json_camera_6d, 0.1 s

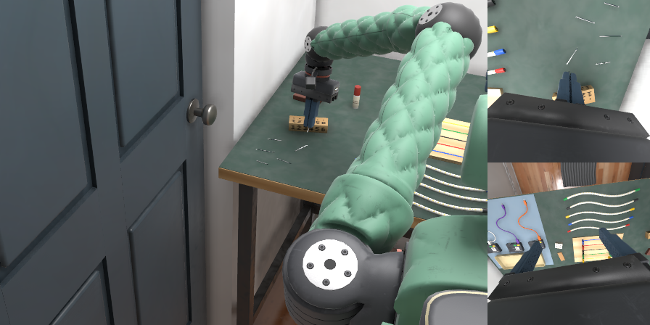R 570 -151 1502, -2 82 58, -97 -16 20, 110. L 169 -105 1870, -12 89 43, -86 -31 41, 1. Camera 1056, 2 -82 -58
{"right": {"position": [0.570, -0.151, 1.502], "rotation": [-0.259, 0.554, -0.792, -0.966, -0.163, 0.202], "gripper": 0.110}, "left": {"position": [0.169, -0.105, 1.870], "rotation": [-0.496, 0.327, -0.804, -0.861, -0.308, 0.406], "gripper": 0.001}}

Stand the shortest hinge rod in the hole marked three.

{"right": {"position": [0.570, -0.151, 1.502], "rotation": [-0.259, 0.554, -0.791, -0.966, -0.162, 0.203], "gripper": 0.110}, "left": {"position": [0.168, -0.117, 1.880], "rotation": [-0.446, 0.478, -0.757, -0.894, -0.273, 0.355], "gripper": 0.004}}
